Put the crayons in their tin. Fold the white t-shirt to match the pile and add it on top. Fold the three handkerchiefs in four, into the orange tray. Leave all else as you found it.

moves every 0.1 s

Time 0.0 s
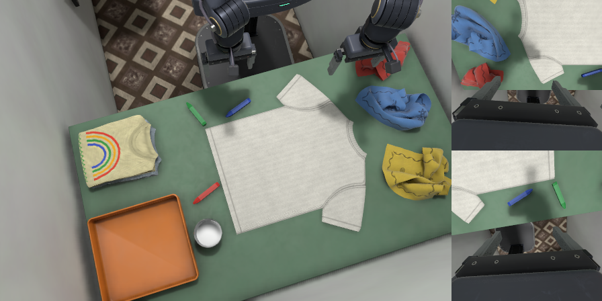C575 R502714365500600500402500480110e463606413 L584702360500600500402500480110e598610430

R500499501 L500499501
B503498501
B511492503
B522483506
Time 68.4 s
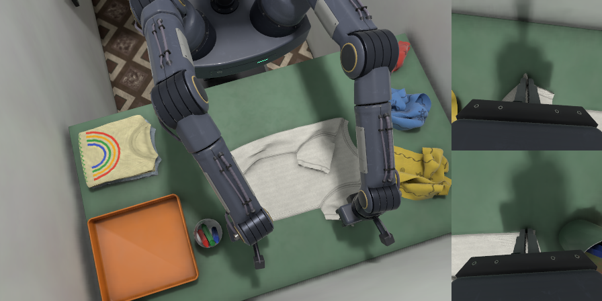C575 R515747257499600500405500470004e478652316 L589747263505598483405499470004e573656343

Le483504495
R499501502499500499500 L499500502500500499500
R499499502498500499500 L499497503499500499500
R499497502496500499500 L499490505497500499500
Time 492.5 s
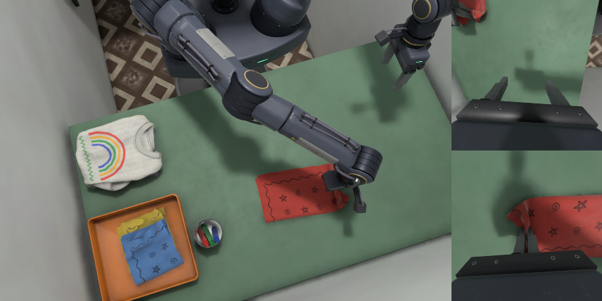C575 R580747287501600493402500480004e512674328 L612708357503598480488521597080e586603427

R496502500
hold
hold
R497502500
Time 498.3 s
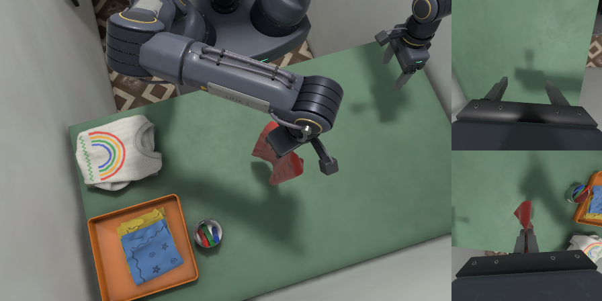C575 R532678298498600498417497445003e462625329 L612708357503598480488521597080e586603427

R473488495499487502500e480497502
R473488495498487502500e481495504
R473489495498487502500
R473488495499487502500
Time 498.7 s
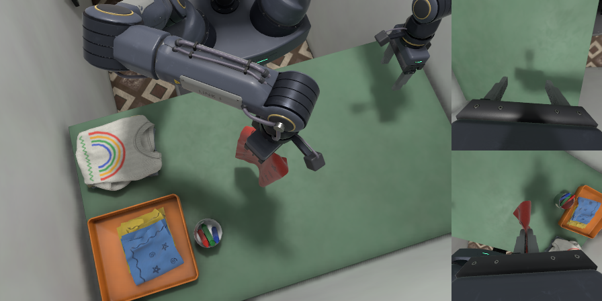C575 R520673295496600494429493429003e453623331 L612708357503598480488521597080e586603427

R474489495499487502500
R474489495499487501500
R473489494499487501500
R471493493499488502500
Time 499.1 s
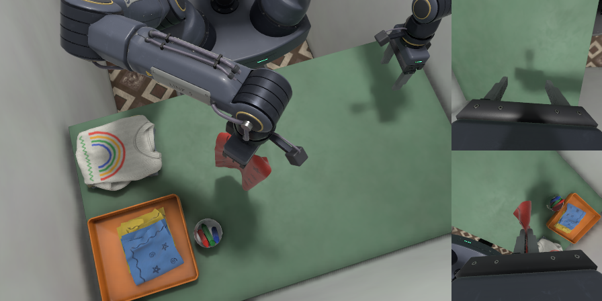C575 R509669292495600492445491417003e445621335 L612708357503598480488521597080e586603427

R470495491498488501500e479500506
R468497489498487501500
R467499489499487501500
R467499489499487500500
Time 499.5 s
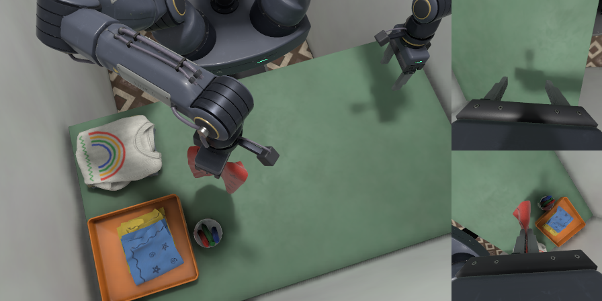C575 R495668287496599489463488408003e435620338 L612708357503598480488521597080e586603427

R467499489499488500500
R467499488499488501500
R468500488499487501500
R467499488499487500500e481504507
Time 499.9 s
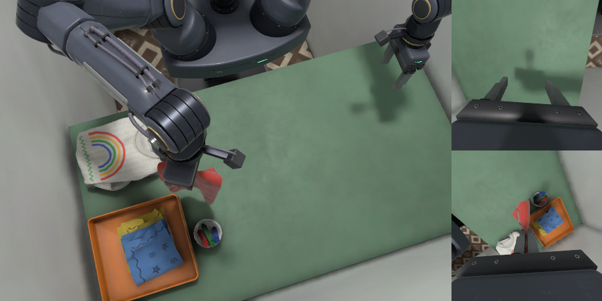C575 R481668281498599487481487403003e427620343 L612708357503598480488521597080e586603427

R466499489498487500500e481505507
R467500489498487501500
R468500489499488501500
R467501488499489500500
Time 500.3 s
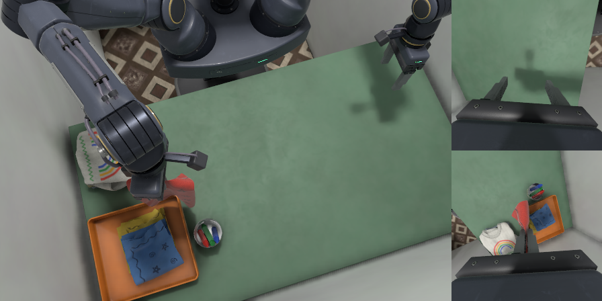C575 R466668276500599485500485401003e420622346 L612708357503598480488521597080e586604427

R468503488499489500500
R468504489499490500500
R468505488499491500500
R467506488499491500500e487510499
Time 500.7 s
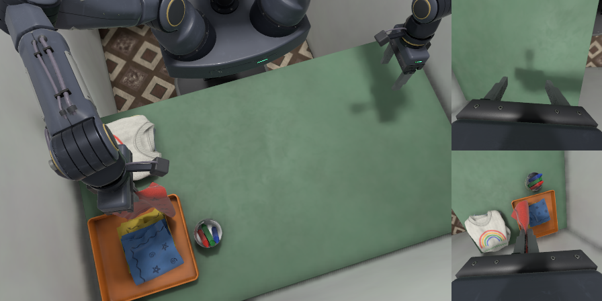C575 R452670270503599484515484402003e414624348 L612708357503598480488521597080e586604427

R468506489499491501500e488511498
R472505490499492501500
R475505491499493500500
R481504494500494500500
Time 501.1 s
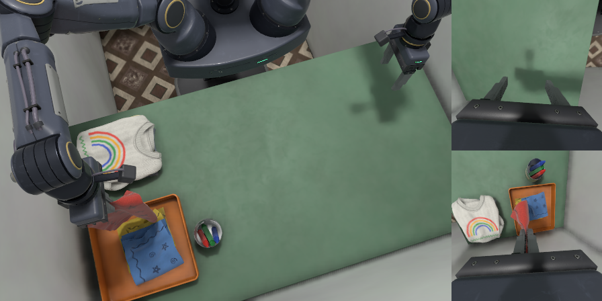C575 R440673265505599484527483405003e410629347 L612708357503598480488521597080e586604427

R488502497500496500500
R495500499
hold
hold
